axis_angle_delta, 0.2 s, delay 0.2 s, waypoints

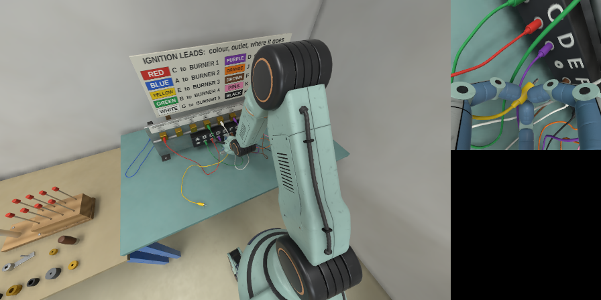R 535 -33 911, 68 0 -73, 36 -87 34, 10, tips 0 -15 132, 9 6 131, -12 8 131. Base. Camera 40 181 1547, 57 -24 -78, -38 -92 0

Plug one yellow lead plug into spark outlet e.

position: 5.4 -3.1 -2.8; rotation: -0.50 -0.82 -0.29 2.1; gripper: 0.0; thumb: 0.0 0.8 -0.4; index: -0.6 -0.4 -0.5; middle: 0.9 -0.6 -0.5
base: 0.0 0.0 0.0
